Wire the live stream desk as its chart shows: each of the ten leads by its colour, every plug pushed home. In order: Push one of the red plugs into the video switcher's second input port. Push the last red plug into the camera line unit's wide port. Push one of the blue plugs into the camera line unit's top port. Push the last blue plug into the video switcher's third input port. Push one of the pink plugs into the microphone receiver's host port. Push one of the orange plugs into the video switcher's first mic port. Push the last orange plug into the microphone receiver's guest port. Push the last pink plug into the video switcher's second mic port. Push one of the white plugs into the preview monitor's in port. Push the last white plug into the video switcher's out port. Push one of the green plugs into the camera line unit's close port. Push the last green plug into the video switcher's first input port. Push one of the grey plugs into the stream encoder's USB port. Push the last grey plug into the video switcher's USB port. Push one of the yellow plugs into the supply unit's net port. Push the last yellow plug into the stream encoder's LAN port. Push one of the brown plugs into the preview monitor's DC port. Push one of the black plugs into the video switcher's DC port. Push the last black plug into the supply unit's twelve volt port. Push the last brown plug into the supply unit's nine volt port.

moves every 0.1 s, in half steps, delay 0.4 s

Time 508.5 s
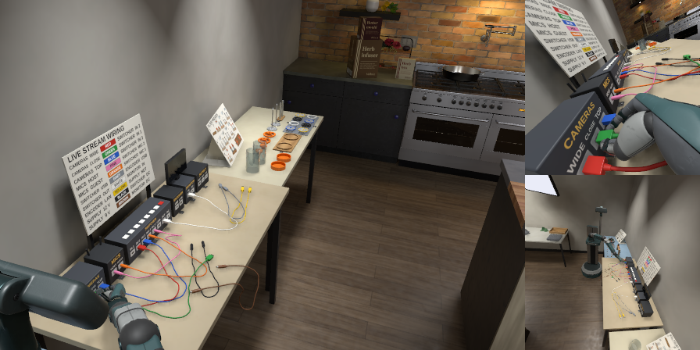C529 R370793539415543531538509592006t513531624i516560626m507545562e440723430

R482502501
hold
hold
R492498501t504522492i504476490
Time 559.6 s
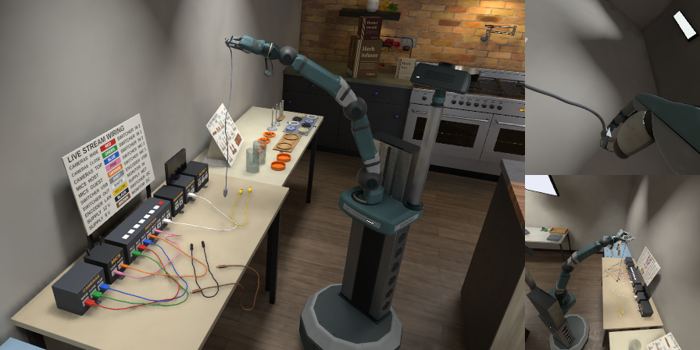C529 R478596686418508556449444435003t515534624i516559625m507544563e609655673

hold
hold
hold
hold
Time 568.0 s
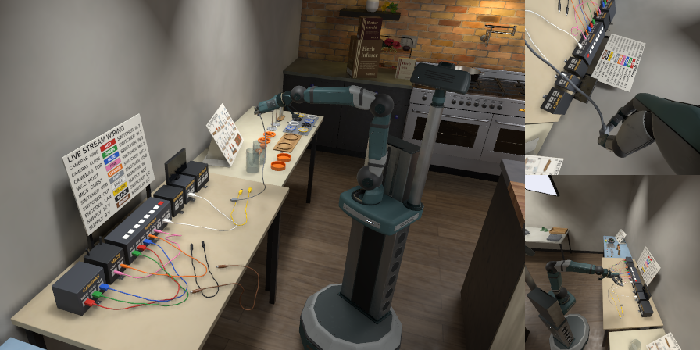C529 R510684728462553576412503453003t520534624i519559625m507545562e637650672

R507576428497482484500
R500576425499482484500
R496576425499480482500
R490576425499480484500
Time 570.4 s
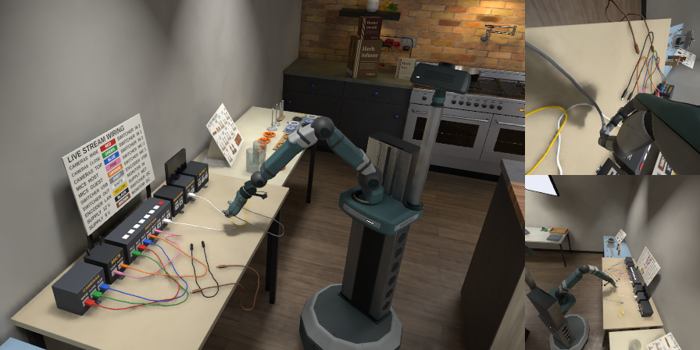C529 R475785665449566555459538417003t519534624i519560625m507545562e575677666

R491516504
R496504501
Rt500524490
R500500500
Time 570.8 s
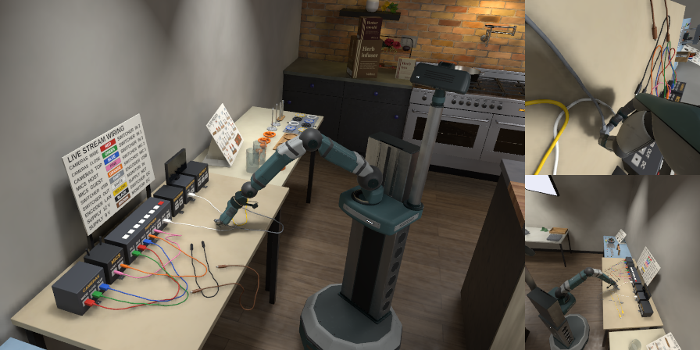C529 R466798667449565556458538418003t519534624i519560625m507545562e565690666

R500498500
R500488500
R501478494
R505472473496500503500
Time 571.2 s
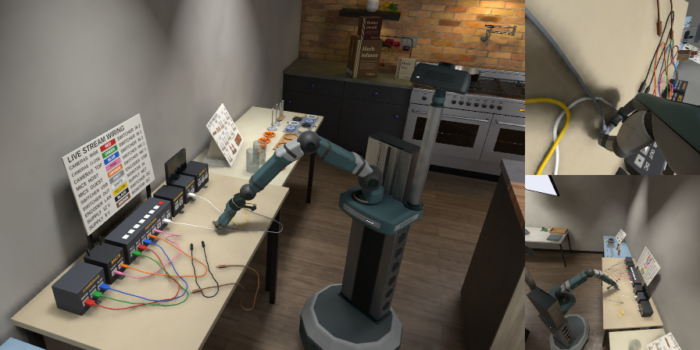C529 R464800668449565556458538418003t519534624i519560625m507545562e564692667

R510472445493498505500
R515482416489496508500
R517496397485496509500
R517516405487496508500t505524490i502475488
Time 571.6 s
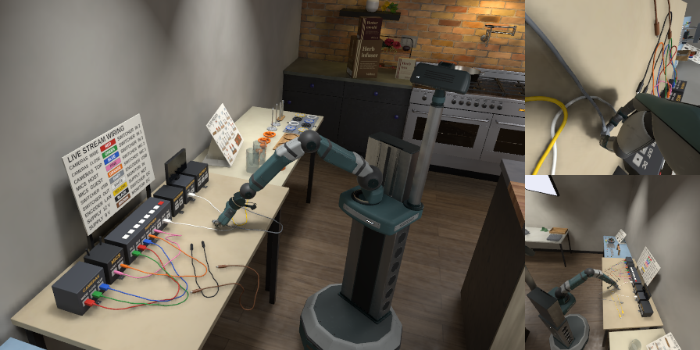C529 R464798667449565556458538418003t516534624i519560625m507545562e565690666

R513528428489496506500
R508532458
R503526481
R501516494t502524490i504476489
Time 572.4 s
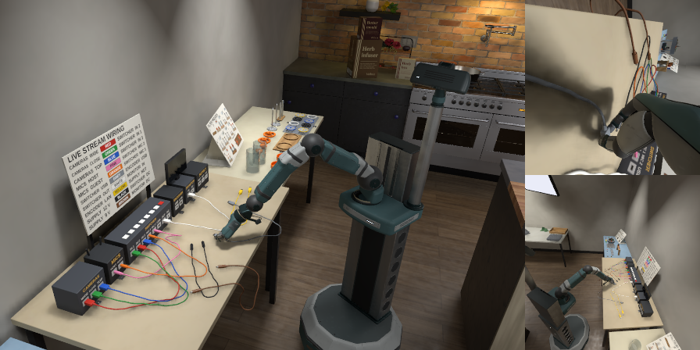C529 R468800641441567546459524412003t518534624i516559625m507545562e566690656

Rt503521492
Rt502509498i499491497
Rt501499500i500501500
Rt501497500i500503500
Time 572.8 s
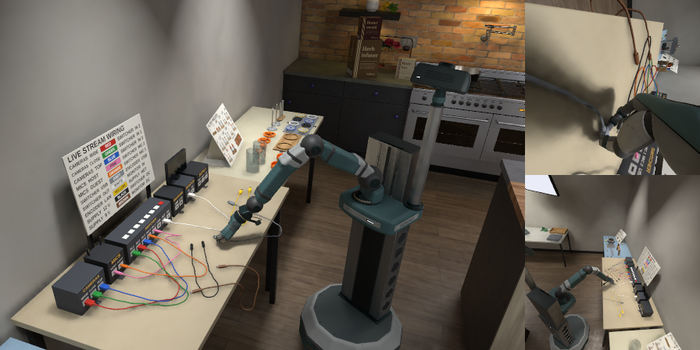C529 R468801640441567546459524412003t517534624i520559625m507545562e566691655

Rt501496499i501505500
Rt500489499i500514500m500499504
Rt499488500i499517501m500498507
Rt499491500i496518500m499499508
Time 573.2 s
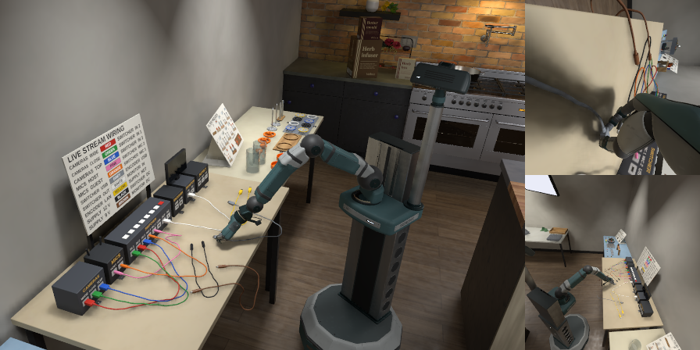C529 R469801640441567546459524412005t516532624i520559625m507545562e566691655

Rt499497501i495516501m499499507
Ri496512500m499500505
Ri495508500
Ri496504500m500500502
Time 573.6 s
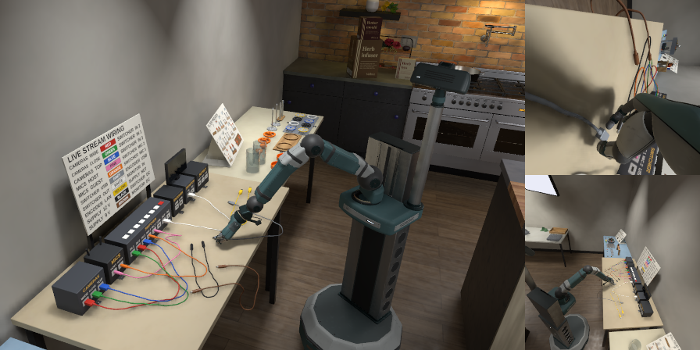C529 R469801640441567546459524412017t516523624i520567624m507544566e566691655

Ri498501500
Ri499498501
Ri500497501
R502490500i500495501
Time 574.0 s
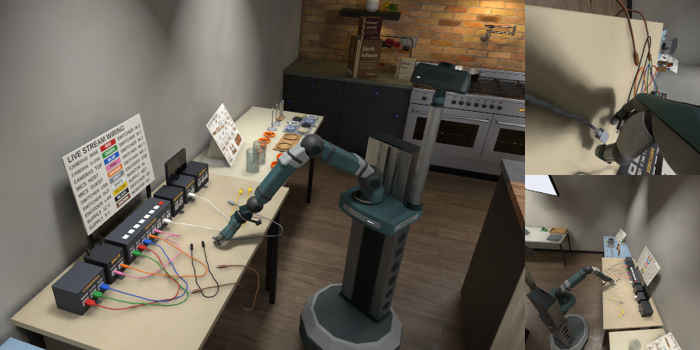C529 R469801640441567546459523412027t516520625i514580625m506543573e566691655

R508478499i501495500
R517450495500498500500i502494500
R526426489500496500500
R528430489
R523448492500498500500
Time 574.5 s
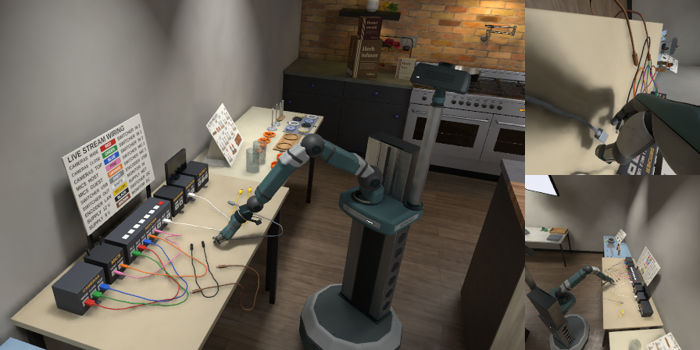C529 R469799640441567545459524412026t516520625i513579626m506543574e567690655

R511472496
R504488497
R500498500
hold
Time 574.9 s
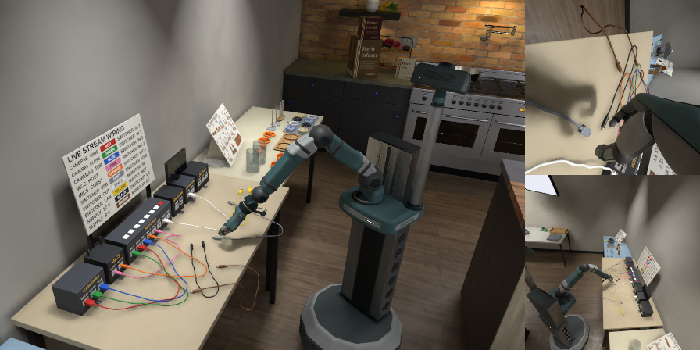C529 R474786638440567544461523411024t516520625i515574626m506543574e574680656

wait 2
R508498521494510499500t500502499i500496499
R519494547486520499500t500508498i501489498m500501499
R531490578475534499500t500504499i501494499m500501500
R539486602469546498500t500509498i501490498m500500498
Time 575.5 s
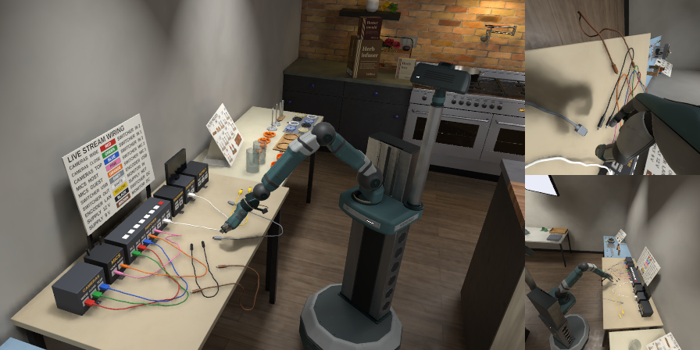C529 R475783637440567544461523411024t516520625i515574626m506543574e577677656

R544486616465552500500t500500501i499500500m500500501
R545486620464554501500t499498501i499504501
R545486622464556503500
R545486622464556505500
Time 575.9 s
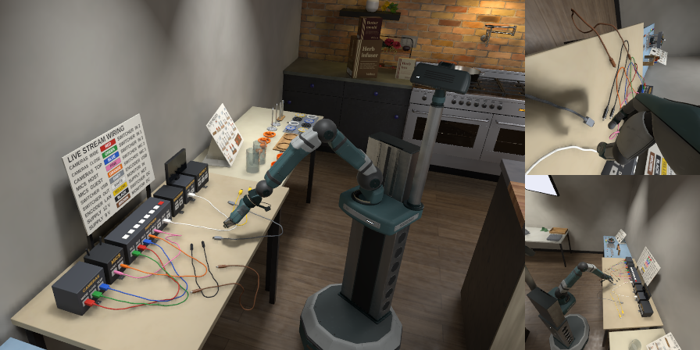C529 R479783647447572545448515416015t516525623i516567625m506544573e579674660

R546488626465556507500
R546488626465556507500t500499500
R548488627463558509500
R548486627463558511500
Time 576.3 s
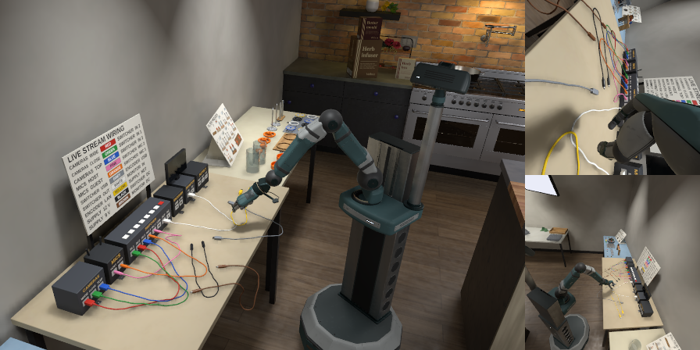C529 R490780671464584541419494441016t515525624i515569625m506543574e586667670

R550488627466558514500
R551488629466558516500
R552488629466558516500
R552488627467558518500
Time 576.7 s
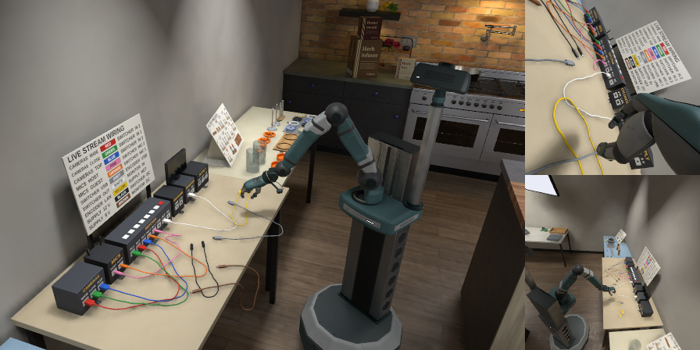C529 R500778696474592529404478484018t515524624i515570625m506544574e593663680

R554490626470556522500
R553492620471554522500
R543492598479542518500
R531494569486530513500
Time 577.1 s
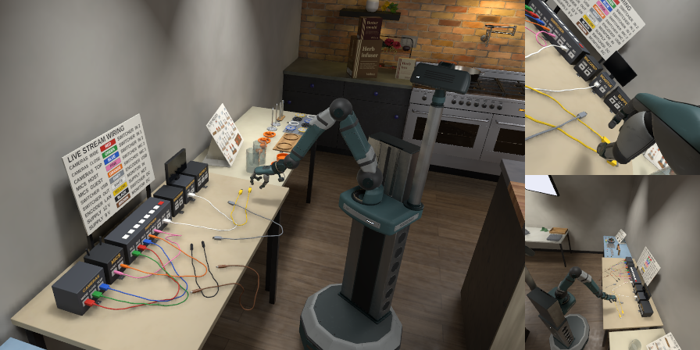C529 R511775721473595515411469532018t515523624i515570625m506544574e598661688

R518498539493516507500
R507500517
hold
hold
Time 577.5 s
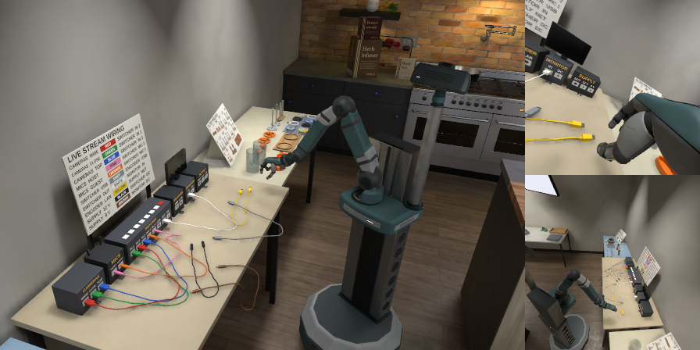C529 R521773744462592507435468569018t515523624i515570625m506544574e602661695

hold
hold
B503500503
B510500513
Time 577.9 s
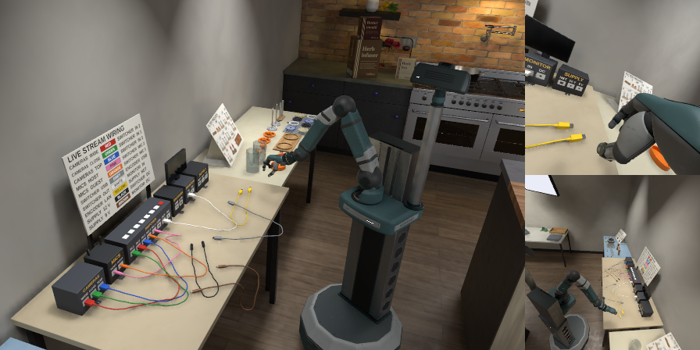C529 R523773749460591507441468574018t515523624i515570625m506544574e603661697

B521501527
R497500496 B533501541
R497500496 B542502551
B549503562
R500500498 B555504570
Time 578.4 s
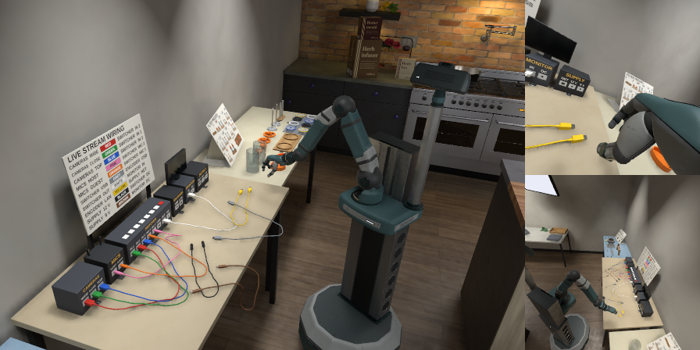C529 R521772746459591506440468573018t515523624i515570625m506544574e601661695

B559504572
B560504573
B558504572
B554503567
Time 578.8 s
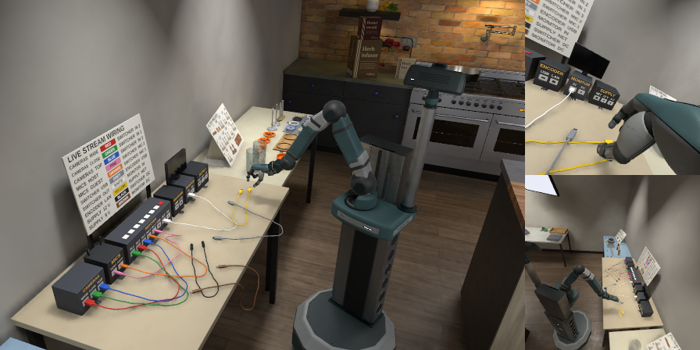C529 R500772714459591500429468563018t515523624i515570625m506544574e587661676

B549503560
B542502551
B532502540
B521501526
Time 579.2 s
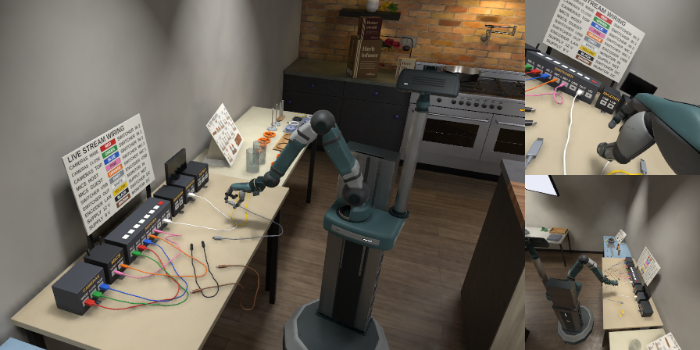C529 R478773661460591491417468546018t515523624i515570625m506544574e572661644

R501498504 B510501511
R501498504 B506500497
B509500487
B518500476
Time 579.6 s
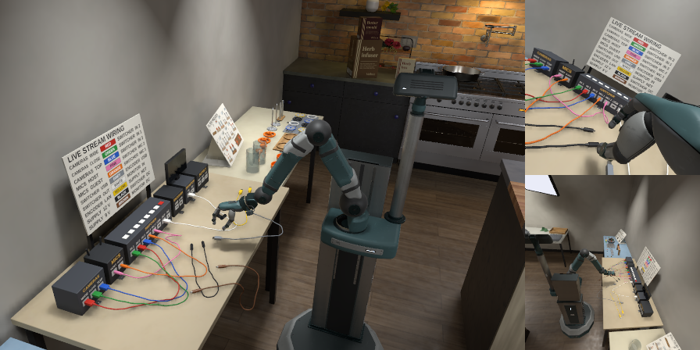C529 R470773622462591485411468532018t515523624i515570625m506544574e566661620

R497502496 B527500464
R498502500 B535499452
B542498442
R500500500 B548497435
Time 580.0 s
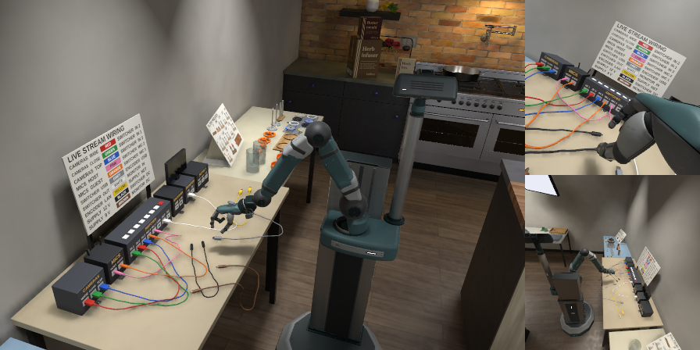C529 R469772618462591485411468532018t515523624i515570625m506544574e565661616

B553497429
B557496425
R500500502 B559496421
B560495420
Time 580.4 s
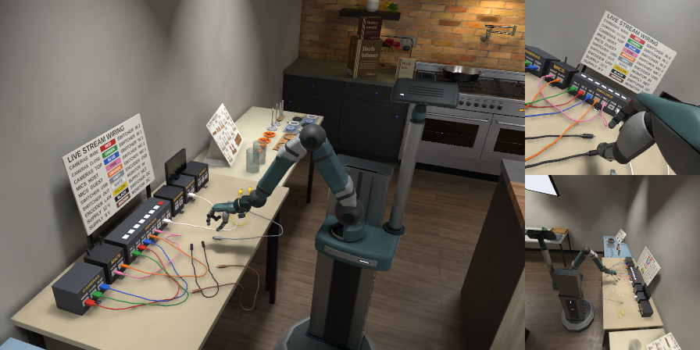C529 R464772623460591490416468544018t515523624i515570625m506544574e558661609

R500500502500500500500 B560495420
B559495423
B556496427
B552496433
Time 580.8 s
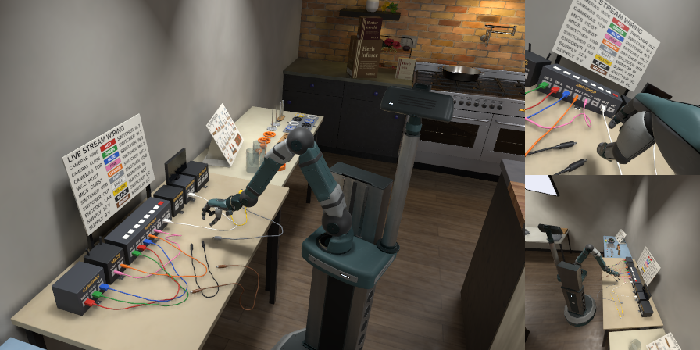C529 R457772634459591499427468561018t515523624i515570625m506544574e546661599

R500500502 B547497439
B541497448
B534498457
B526498468
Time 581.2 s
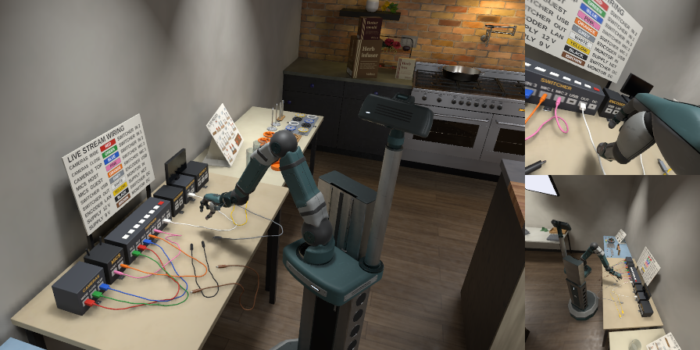C529 R452772647460591509444468576018t515523624i515570625m506544574e530661592

R502500500 B518499479
B509499490
R500500498
hold
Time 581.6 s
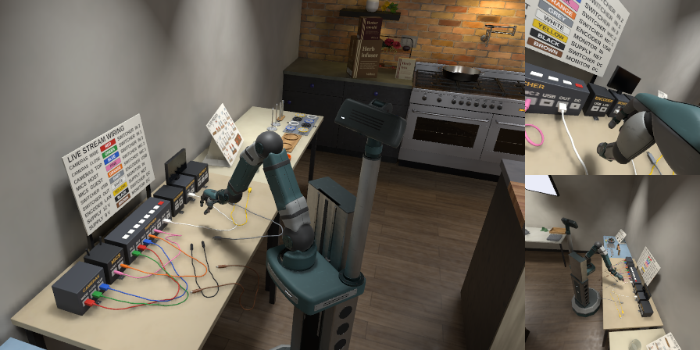C529 R450773656462591515457468585018t515523624i515570625m506544574e518661589

hold
hold
R518506521495512507500 B500500500
R541514545491524516500
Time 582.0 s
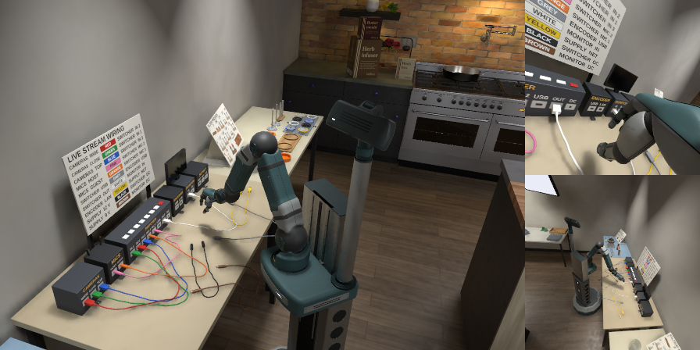C529 R449773658462591516460468586018t515523624i515570625m506544574e515661589

R562524572487538527500
R580530591482548536500
R592534601481554540500
R596534602483552542500
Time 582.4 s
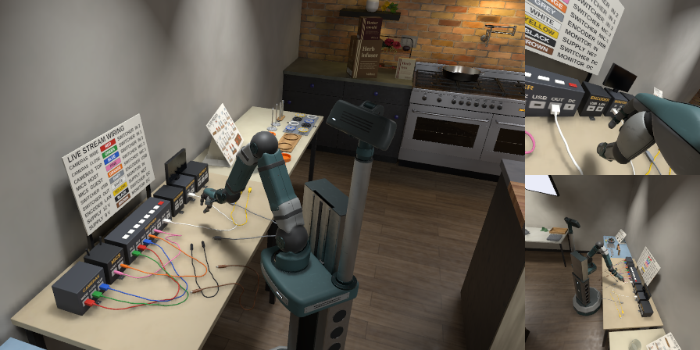C529 R451773660461591516464469588018t515523624i515570625m506544574e515662590

R597536604488552543500
R596536602490550543500
R593538597491546540500
R583538584492540536500
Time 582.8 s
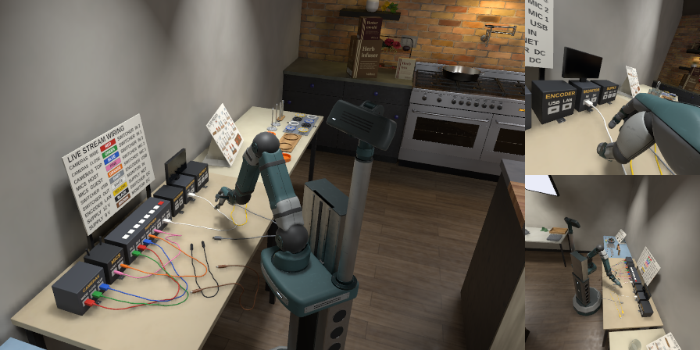C529 R465778677446581521502476597018t515523624i515570625m506544574e517667601

R558536558497526525500
R534530530498514513500
R517516513
R509506504500502502500
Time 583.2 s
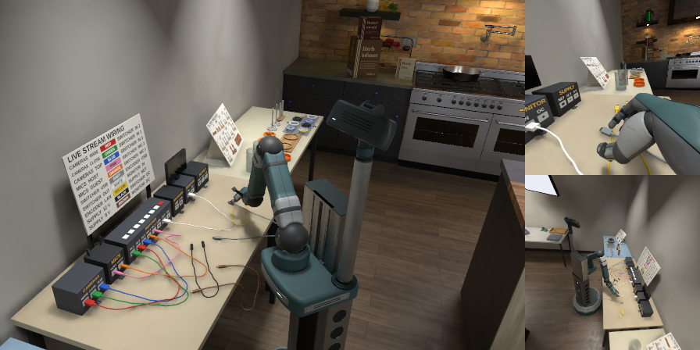C529 R484786699433565536541492591018t515523624i515570625m506544574e522678616

hold
hold
R500486498
R495468497
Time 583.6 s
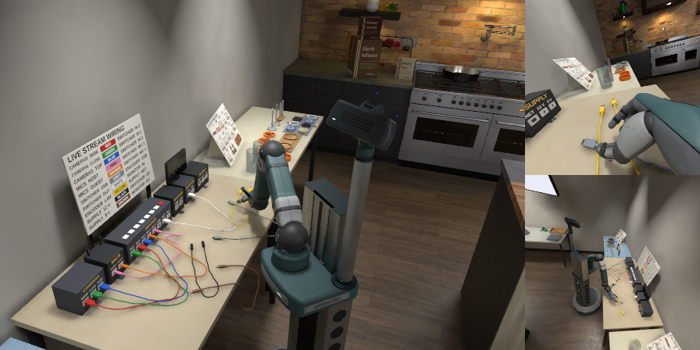C529 R491792707430557544553500585018t515523624i515570625m506544574e524685622

R484440491500496500500
R475422486500494500500
R473426485
R477446488500496500500
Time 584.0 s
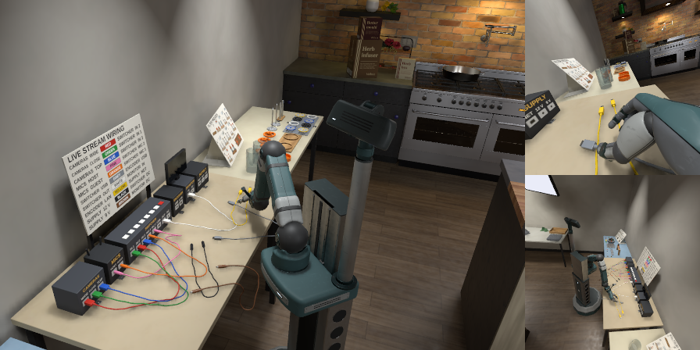C529 R491791707430557544554500584018t515523624i515570625m506544574e524684622

R487472494
hold
hold
hold
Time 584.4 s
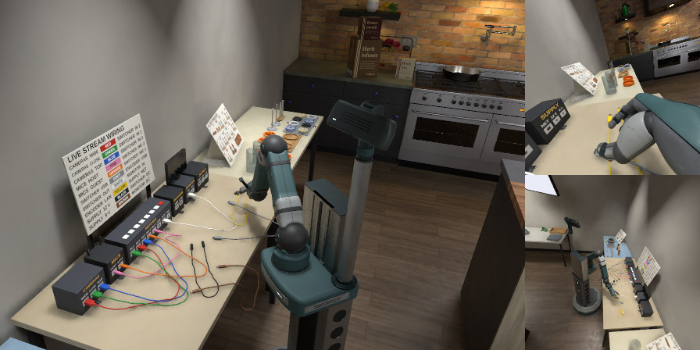C529 R487776705429556542551500586018t515523624i515570625m506544574e525674613

hold
B501500499
R500500500500500500500 B507500489
B518500471
B528499456
